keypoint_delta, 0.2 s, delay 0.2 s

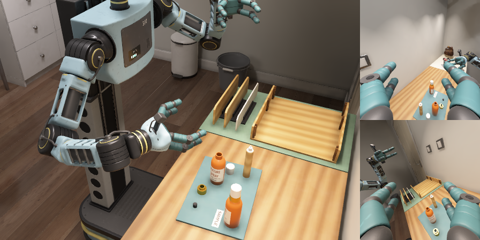R 20 572 759, 77 7 64, 57 36 -73, 92, tips 19 -54 131, 19 54 132, -19 54 132, -19 -55 132. L 190 421 1105, 20 7 -98, -98 6 -20, 92, tips 19 54 131, 19 -55 131, -19 -55 131, -19 55 131. Base. Camera 953, 0 60 80, 100 0 0

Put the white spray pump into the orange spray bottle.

R555544560549469445452533554t500519500i500482500m500482500r500518500 L504578467512499501489502497t500495500i500506499m500506499r500494499
